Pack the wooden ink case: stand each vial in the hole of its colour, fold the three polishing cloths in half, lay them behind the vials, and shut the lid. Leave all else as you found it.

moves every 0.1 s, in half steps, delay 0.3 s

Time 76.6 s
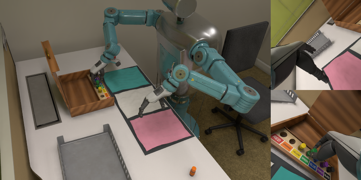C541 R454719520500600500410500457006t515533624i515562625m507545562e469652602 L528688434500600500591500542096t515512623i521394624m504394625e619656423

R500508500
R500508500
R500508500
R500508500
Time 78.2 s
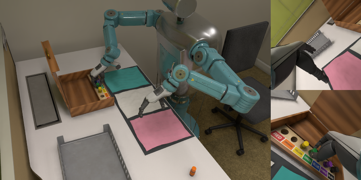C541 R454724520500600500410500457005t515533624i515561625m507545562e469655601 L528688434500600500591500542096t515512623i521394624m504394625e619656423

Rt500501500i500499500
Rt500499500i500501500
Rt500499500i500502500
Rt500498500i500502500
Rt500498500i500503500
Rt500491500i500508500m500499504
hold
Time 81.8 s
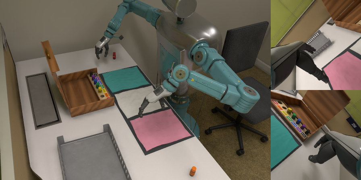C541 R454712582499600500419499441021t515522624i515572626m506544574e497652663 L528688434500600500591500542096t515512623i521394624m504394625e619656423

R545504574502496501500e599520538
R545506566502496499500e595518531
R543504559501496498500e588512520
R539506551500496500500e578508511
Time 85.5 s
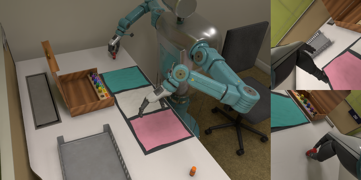C541 R472726614500600500423500436006t515531624i515562625m506544573e537656679 L528688434500600500591500542096t515512623i521394624m504394625e619656423

Rm500500497
Rm500500497
R498490499t501510497i502491497m500500497
R498474499i502490497m500500497
R496460493m500500497
R489452482t501510497m500500497
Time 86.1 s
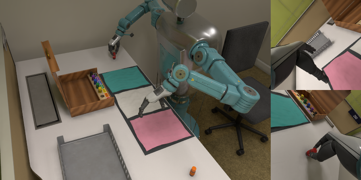C541 R471725614500600500423500436006t515532624i516562625m506544567e537656679 L528688434500600500591500542096t515512623i521394624m504394625e619656423

R476454463
R465460443500502500500
R458466431500504500500i501490497m500501499
R455470426500504500500
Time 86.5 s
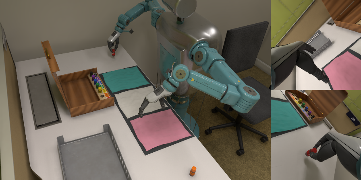C541 R470717612500600500423500436006t515532624i516562625m506544564e537655679 L528688434500600500591500542096t515512623i521394624m504394625e619656423

R458470425
R463472422499504502500
R468474419
R475478415499504502500
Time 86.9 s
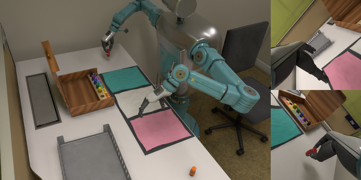C541 R461710597501600500422501437006t515532624i516562625m507545563e519654675 L528688434500600500591500542096t515512623i521394624m504394625e619656423

R487484412500504500500
R496490409500504500500e421482430
R504494409
R508496411499504502500
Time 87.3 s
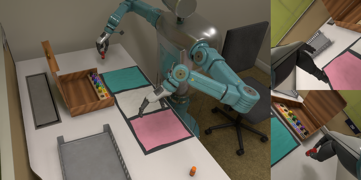C541 R455705577500600500420500440006t515532624i516562625m507545563e495652662 L528688434500600500591500542096t515512623i521394624m504394625e619656423

R514498410
R514500410498504499500
R514500410e454490411
R514500410500502500500
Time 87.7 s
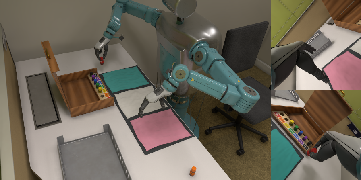C541 R456704560500600500419500442006t515532624i516562625m507545563e484649650 L528688434500600500591500542096t515512623i521394624m504394625e619656423

R514498410500504500500
R515500408
R514500410499504502500
R516500411
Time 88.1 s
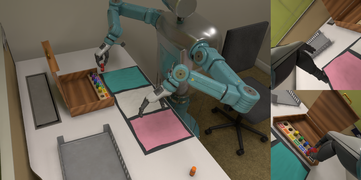C541 R459704541500600500417500444006t515532624i516562625m507545563e474647631 L528688434500600500591500542096t515512623i521394624m504394625e619656423

R516498411498504499500
R514500410
R514500410500502500500
R514498410499504502500
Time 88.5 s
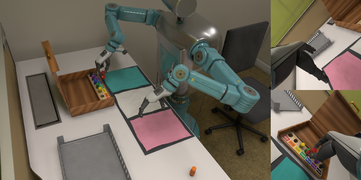C541 R462704522500600500416500446006t515532624i516562625m507545563e469648610 L528688434500600500591500542096t515512623i521394624m504394625e619656423

R513502416
R512512424
R509524442500502500500
R506540466
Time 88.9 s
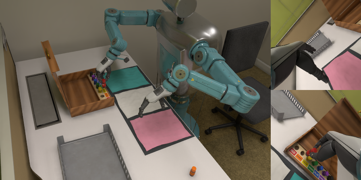C541 R465704503500600500414500448006t515532624i516562625m507545563e470648590 L528688434500600500591500542096t515512623i521394624m504394625e619656423

R502546486
R501544496
R500532500
R500524500
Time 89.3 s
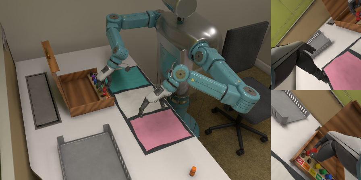C541 R467710492500600501414500449006t515532624i516562625m507545563e474651577 L528688434500600500591500542096t515512623i521394624m504394625e619656423

R499516502
hold
hold
hold
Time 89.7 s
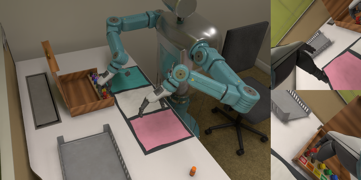C541 R467717492500600500414500449006t515532624i516562625m507545563e474655576 L528688434500600500591500542096t515512623i521394624m504394625e619656423

R500502500
R500506500
R500508500
R498508499
R498508499
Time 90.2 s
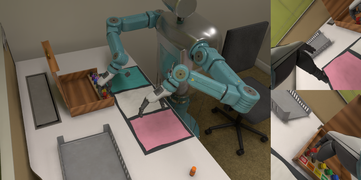C541 R467718492500600500414500449006t515532624i516562625m507545563e474656576 L528688434500600500591500542096t515512623i521394624m504394625e619656423

R500508500
R500508500
R500510500
R500510500
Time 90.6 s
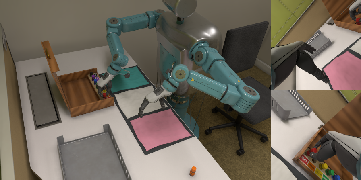C541 R467719492500600500414500449006t515532624i516562625m507545563e474657576 L528688434500600500591500542096t515512623i521394624m504394625e619656423

R500510500
R500508500
R500508500
R500510500
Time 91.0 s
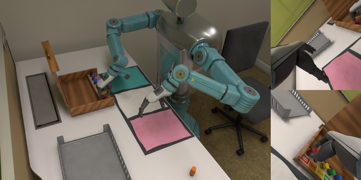C541 R467721492500600500414500449006t515532624i516562625m507545563e475658576 L528688434500600500591500542096t515512623i521394624m504394625e619656423

R500510500
R500508500
R500508500
R500508500
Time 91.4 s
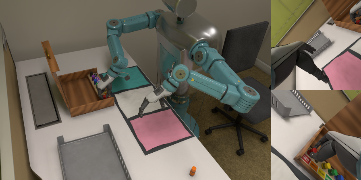C541 R467724492500600500414500449006t515532624i516562625m507545563e475660575 L528688434500600500591500542096t515512623i521394624m504394625e619656423

R500510500
R500500500
hold
hold
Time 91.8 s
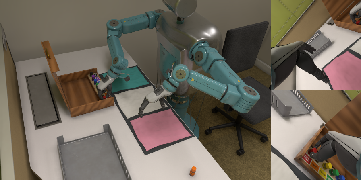C541 R467725492500600500414500449006t515532624i516562625m507545563e475660575 L528688434500600500591500542096t515512623i521394624m504394625e619656423

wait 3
Rt502507498i501494498
Rt500502500i500498500
Rt500499500i500501500
Rt500498500i500501500
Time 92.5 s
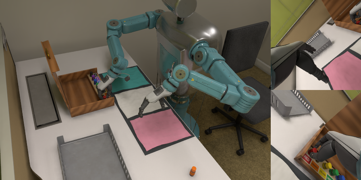C541 R467724492500600500414500449006t515532624i516562625m507545563e475660575 L528688434500600500591500542096t515512623i521394624m504394625e619656423

Rt500498500i500502500
Rt500498500i500502500
Rt500493500i500507500m500500502
Rt500493500i500507500m500500504
Rt500494500m500500506
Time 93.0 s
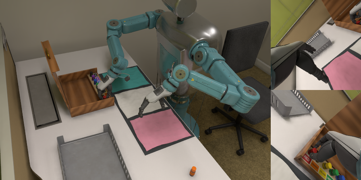C541 R467724492500600500414500449009t516530624i516564625m507545563e475660575 L528688434500600500591500542096t515512623i521394624m504394625e619656423

Ri500503500m500500506
Rm500500506
Rm500499505
hold
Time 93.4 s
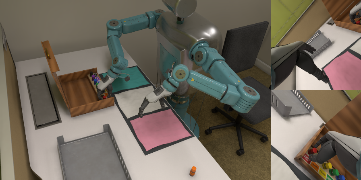C541 R467725492500600500414500449020t515523624i515571625m507545568e475660575 L528688434500600500591500542096t515512623i521394624m504394625e619656423

hold
hold
Li499500500m500510500
Li497500500m500534493
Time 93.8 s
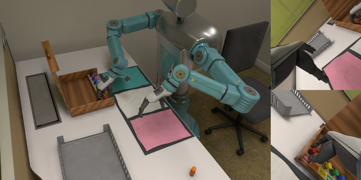C541 R467725492500600500414500449021t515522624i515572625m507544574e475660575 L528688434500600500591500542096t515512623i521394624m504394625e619656423

Li495500500m501554471
Li495500500m502548457
Lm502526462
Lm501508480
Lm500502493
